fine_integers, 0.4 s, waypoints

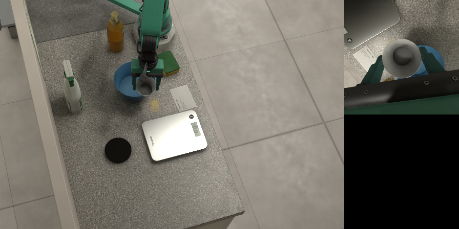R 311 126 150, 20 8 -98, 50 -87 3, 73. Camera 1159 532 1823, -42 -14 -89, -46 88 8
31131,12629,14962,-29907,-8062,-3335,7284

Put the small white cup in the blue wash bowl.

27816,5685,13202,-30829,-5412,-2344,7217
